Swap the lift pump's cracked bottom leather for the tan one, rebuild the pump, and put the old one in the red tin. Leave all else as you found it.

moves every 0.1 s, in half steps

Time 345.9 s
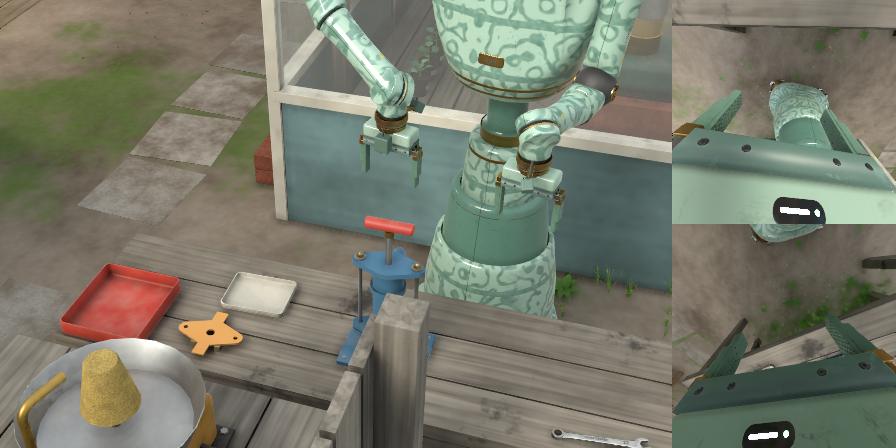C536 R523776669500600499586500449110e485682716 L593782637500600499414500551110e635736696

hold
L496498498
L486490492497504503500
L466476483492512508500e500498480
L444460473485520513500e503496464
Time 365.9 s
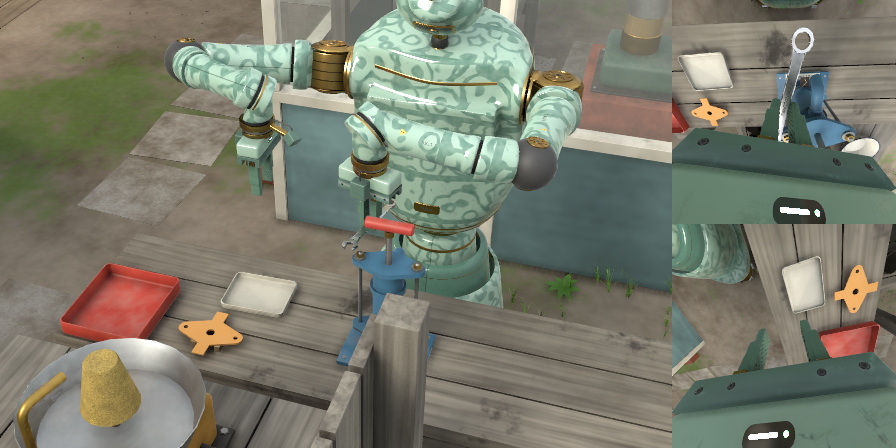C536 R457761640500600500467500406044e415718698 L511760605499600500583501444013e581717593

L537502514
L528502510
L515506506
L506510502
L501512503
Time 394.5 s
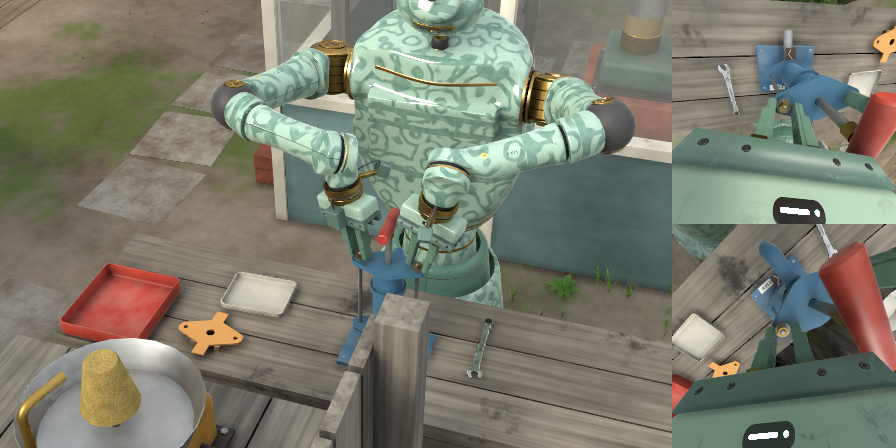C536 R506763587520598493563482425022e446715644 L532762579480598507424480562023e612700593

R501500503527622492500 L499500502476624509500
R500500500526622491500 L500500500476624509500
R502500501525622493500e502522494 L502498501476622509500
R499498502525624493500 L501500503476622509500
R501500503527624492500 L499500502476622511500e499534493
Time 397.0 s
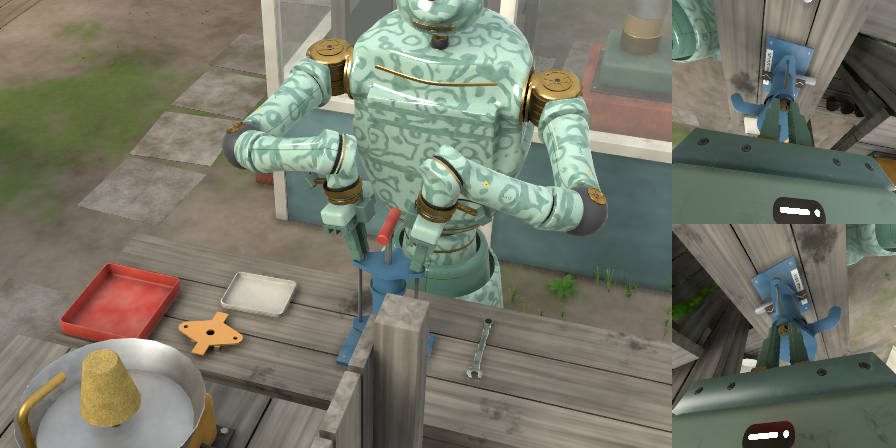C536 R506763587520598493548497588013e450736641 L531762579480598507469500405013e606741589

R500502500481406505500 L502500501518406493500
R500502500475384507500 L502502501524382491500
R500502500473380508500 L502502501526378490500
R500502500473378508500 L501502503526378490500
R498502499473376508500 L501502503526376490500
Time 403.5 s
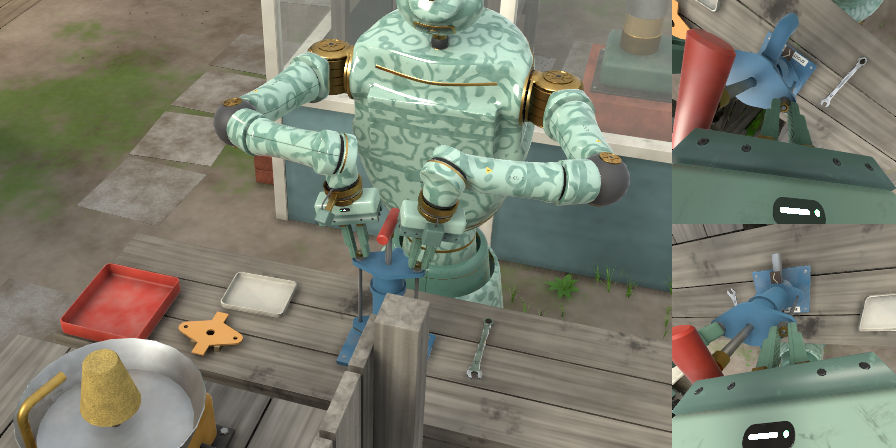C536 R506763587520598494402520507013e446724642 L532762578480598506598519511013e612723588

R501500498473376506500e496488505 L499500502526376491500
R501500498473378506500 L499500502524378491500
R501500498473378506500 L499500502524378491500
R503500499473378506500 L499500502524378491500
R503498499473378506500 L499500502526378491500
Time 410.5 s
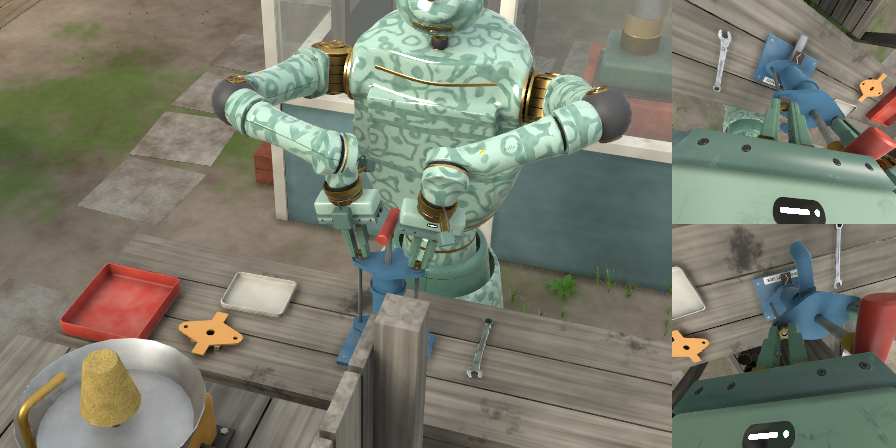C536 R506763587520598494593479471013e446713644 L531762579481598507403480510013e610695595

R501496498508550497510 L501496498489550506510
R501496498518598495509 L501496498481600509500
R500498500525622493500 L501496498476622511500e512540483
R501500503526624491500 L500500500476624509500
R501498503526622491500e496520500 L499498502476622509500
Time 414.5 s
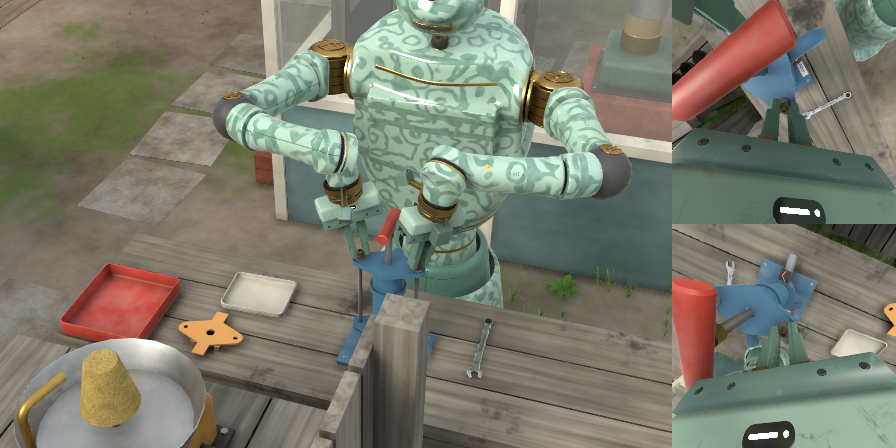C536 R506763587519598494408516463013e446721643 L531762579481598507583513554012e612719589

R501498498473378506500 L500498500524378491500
R501498498473378506500 L500498500523378493500
R503498499473378506500 L500498500524378491500
R502498501473378506500e499492502 L501498498524378491500
R502498501473378506500 L501498498524378491500
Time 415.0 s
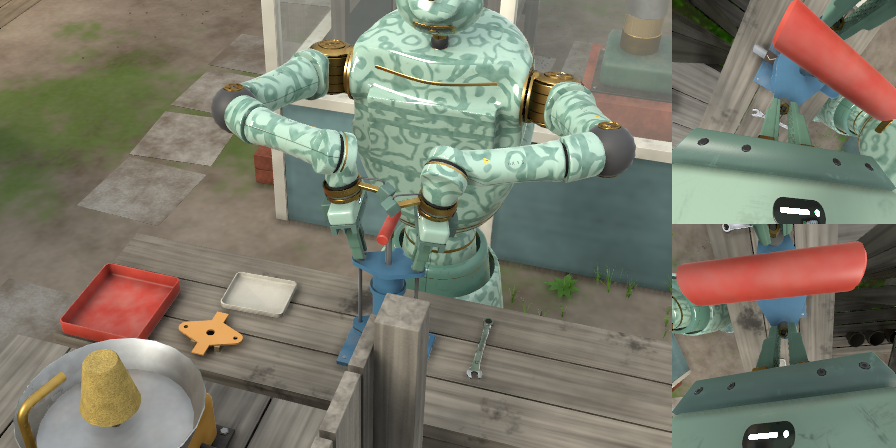C536 R506763587520598493491495400012e446717644 L531762579481598507490491599012e613709590

R503500499473378506500 L501498498524378491500
R502498501475378507500 L501498498524378491500
R502498501474378509500 L501496498524378491500e493454517
R502498501473378508500 L501496498523378493500
R502496501475386507500 L501496498521386492500
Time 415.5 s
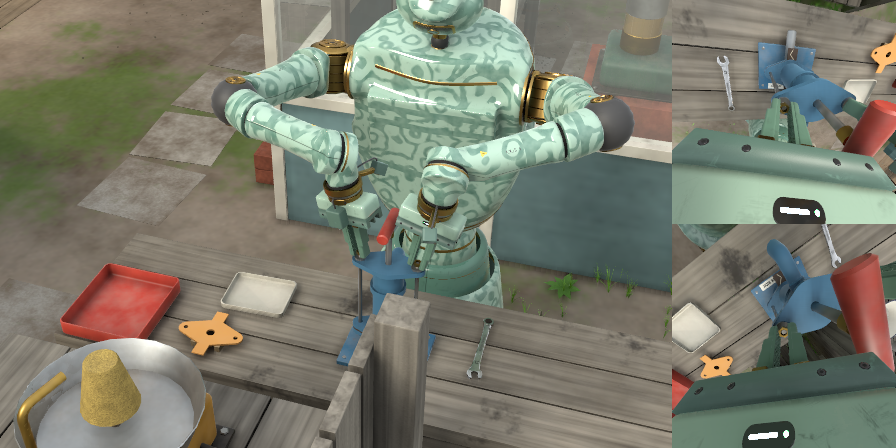C536 R506763587519598493584480449012e446713644 L531762579481598507408479534012e611698594

R502496501484426502500 L501494498515426496500
hold
R502498501498496499500
L501496498499500502500
hold
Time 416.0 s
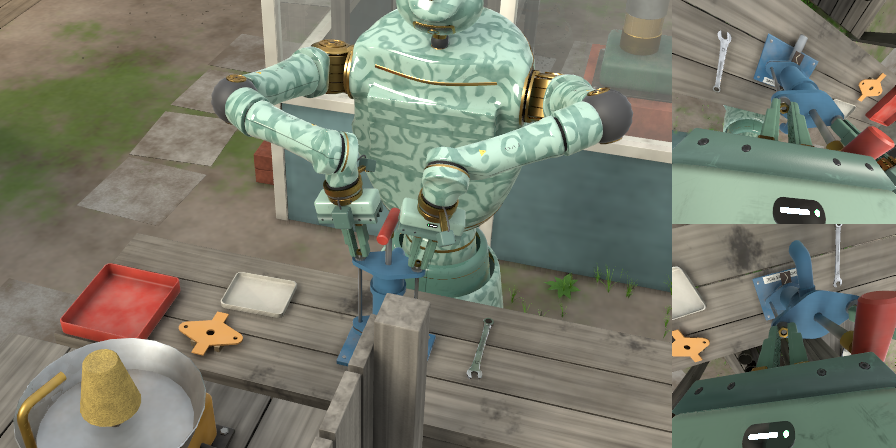C536 R506763587519598494593480470012e447712644 L531762579480598507403480511012e610695595

hold
R502488501 L501486498
R501478503 L504476502
R497472516501504498500 L513472510497508501500
R494482534503512499500 L526484525495516502500
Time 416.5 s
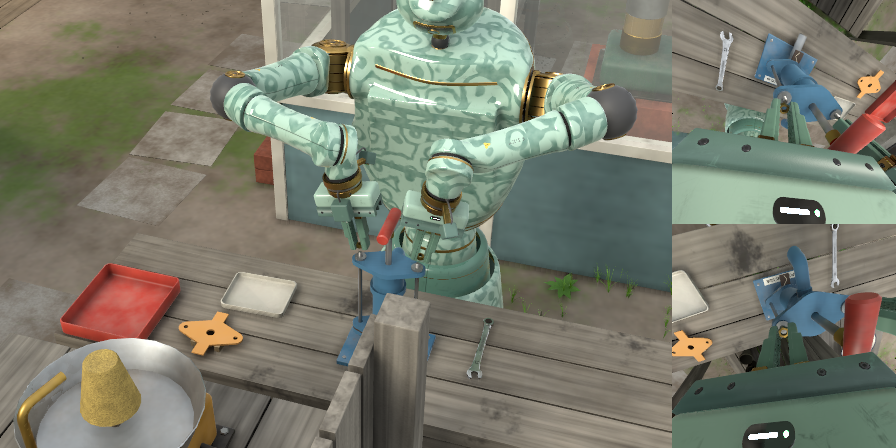C536 R506759589520598494592479468012e446711645 L533758580480598507403479514012e612693596

R485496563507522499500 L548496545493528501500
R481508588510530498500 L567506562490538502500e576496516
R478522601513538499500 L578518571488546502500
R478536600516544498500 L576534570487552501500
R484564578516546498500 L561560555485554500500
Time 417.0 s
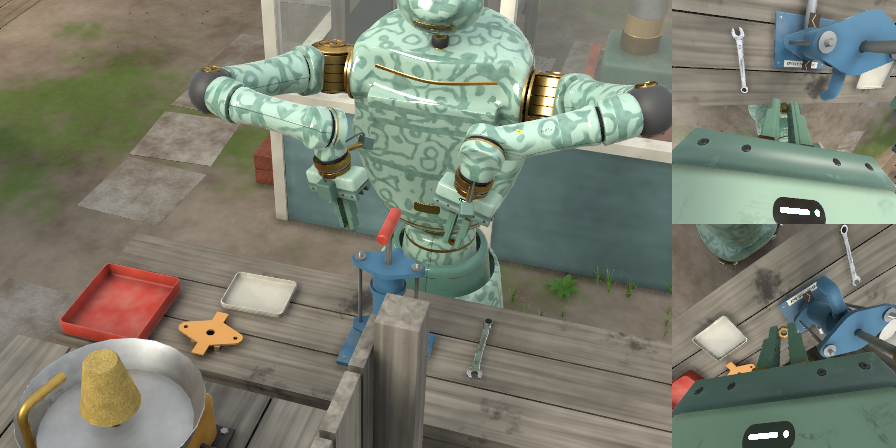C536 R501764611521598496577481439012e433714656 L550763595480598503416481550012e630695599

R490590552516546498500 L544586539484556502500
R494604528515544500500 L524604521487552501500
R498608510513540499500 L509610508487548501500
R498610504513538501500 L503610503487546501500
R501610503513538501500 L502610501487544501500
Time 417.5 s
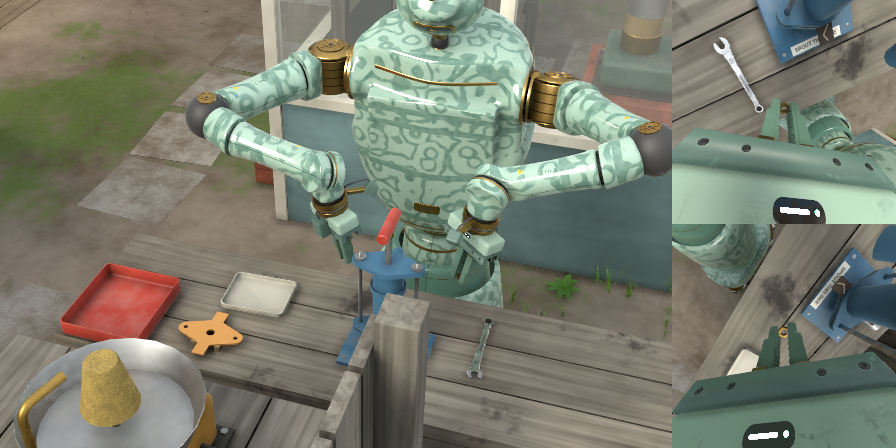C536 R500792616520598501549491413012e430729658 L554791599480598500446489584012e634712595

R501608503511538500500 L502610501487544501500
R501606503511536500500 L502610501487542501500
R501596503508534501500 L500600500487540501500e482562490
R501582503508528501500 L500584500489534500500
R499558502504518500500 L502560501492522499500
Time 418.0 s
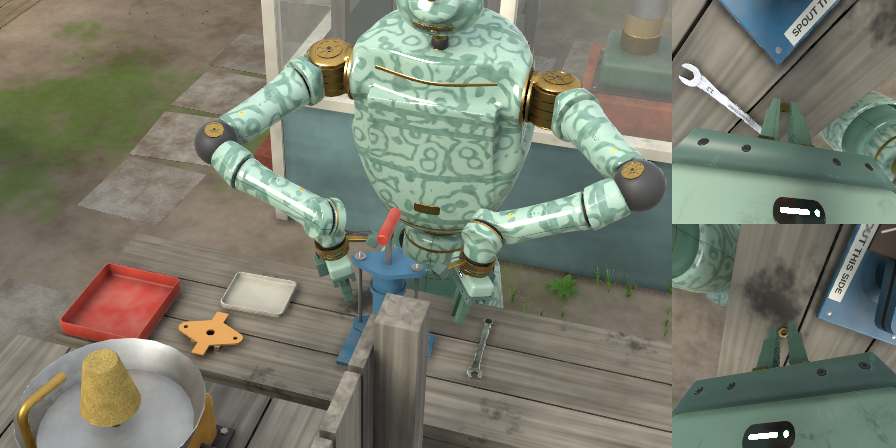C536 R500817616521598505522500402012e433745658 L554816599480598497478499598012e630729591

R499536502502508501500 L502538501496510500500
R500522500 L500524500
R502518501 L500520500
R500512500 L500512500
R499504502
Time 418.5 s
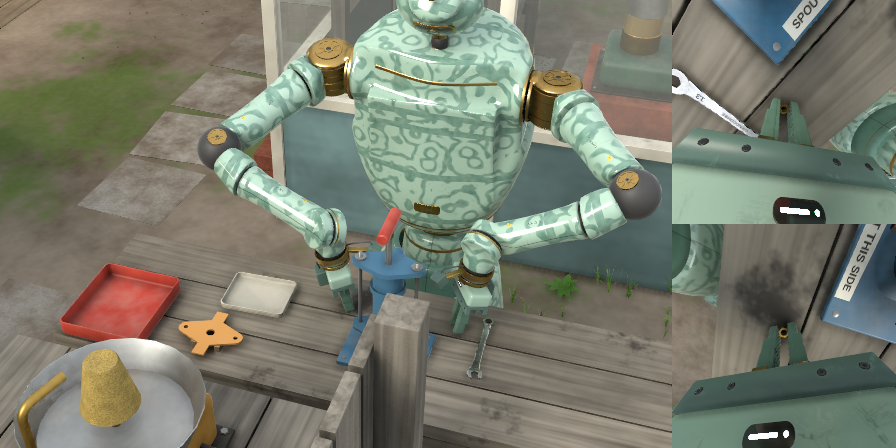C536 R500821616521598504520500402012e434749658 L554821598479598496480500598012e629734591

hold
hold
R499502502500500500514 L501502503500500500514
hold
hold
hold
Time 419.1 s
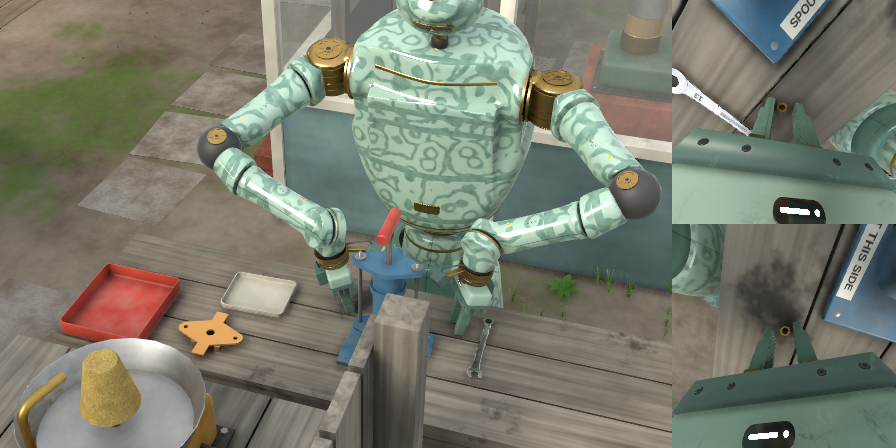C536 R500821617521598504520500402026e434749658 L554821599479598496481500598026e629734591

R499498497502508501500 L501494498501502498500
R499488497506522502500 L501480498501504498500
R501470498509548504500 L501452498500510496503
R500450500514576508500 L502420501499518493500
R499438502518596510503e497492503 L502402501498522490500
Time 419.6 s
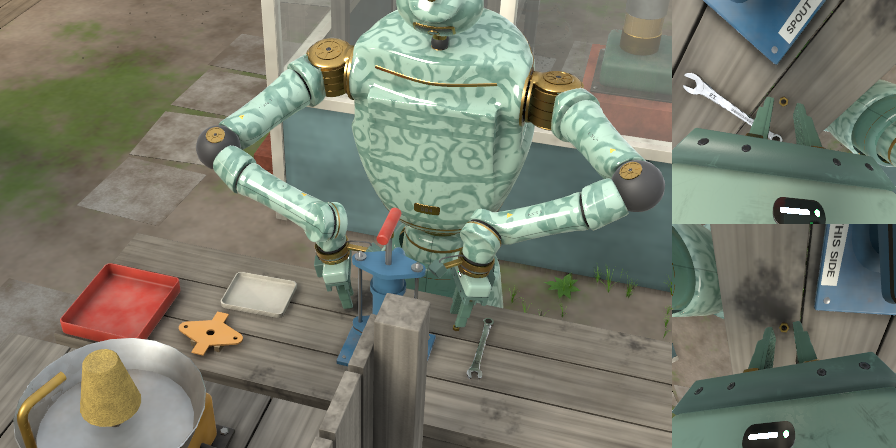C536 R500816616519598504487506401026e433748658 L555812599482598497488501599029e629727591

R497434501518604510500e497492501 L502396501498524488500
R497432501518608510500e499490497 L502392501498524488500
R498430499517610512500 L502390501500524489500
R500430500515612511500 L502390501500524489500
R500430500513612510500 L502392501500526489500
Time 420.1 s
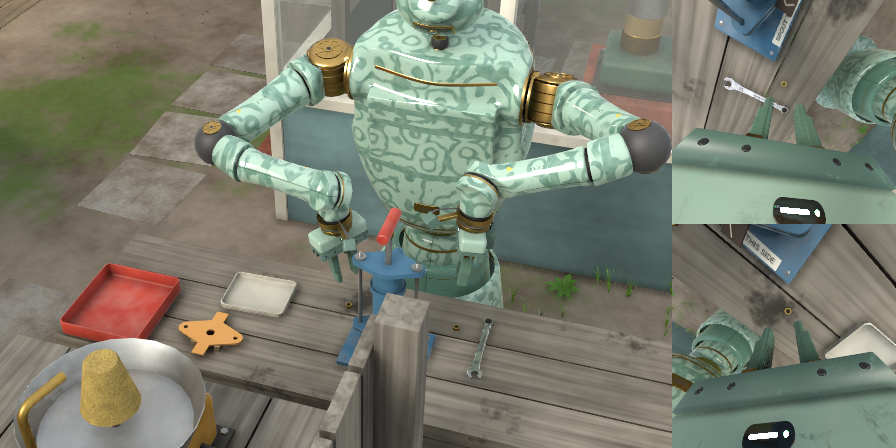C536 R499798616513599502411513456029e433744657 L555785599491600498509503600029e629708594

R499432502514610508500 L498392499500526489500
R497432501513610510500 L493394495502524490500
R498432499511612509500 L478404480502522490500
R500432500509612508500 L458422462501518492500
R500432500508610508500 L438450447501512494500
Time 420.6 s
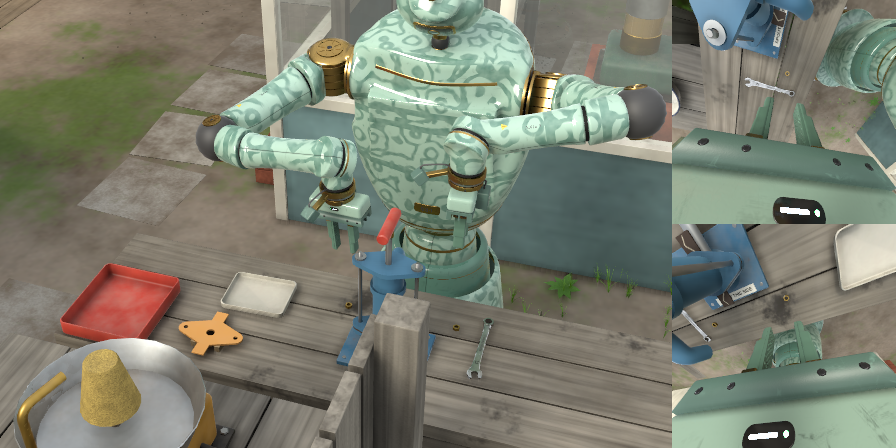C536 R499781616508600501415506552029e435740654 L551760595499600500529500596029e623694597

R497432501508610508500e514484482 L425476437501506498500
R497432501507610509500e514478482 L426496435500502500500
R500432500505612509500e512456481 L431506439
R505436485503606508500e513444480 L447514455
R508444462502596505500e525442474 L469526476
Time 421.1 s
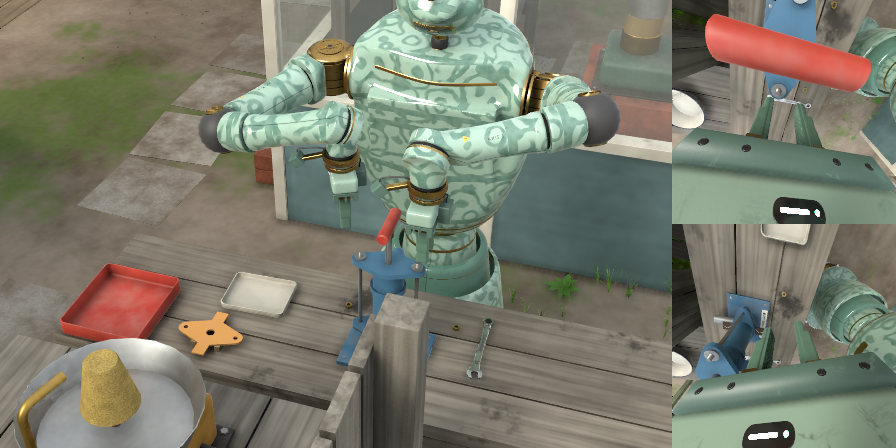C536 R499763615502600500497500600029e438731650 L534758580501600501532499595029e604696594

R516458433500572504500e539452465 L490526489
R524478410501540503500
R526494400500516500500
R524504404
R519514426497500501500
